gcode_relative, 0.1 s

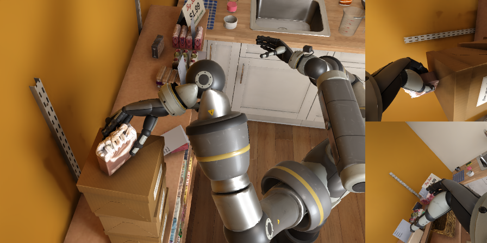R 496 -111 177, 61 79 -1, 79 -61 -1, 81, tips 13 -10 103, 18 89 104, 3 90 105, -11 90 102, -24 88 86. L 249 554 408, -33 73 -60, -90 -43 -3, 21, tips 13 -26 107, 20 -59 105, 3 -61 104, -10 -78 102, -23 -78 91. Camera -133 701 971, 51 -37 -78, -60 -80 0

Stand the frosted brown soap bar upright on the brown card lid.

T2 G91 G1 X-0.2 Y-0.9 Z-1.2 A0.0 B0.0 C0.0 S6.4
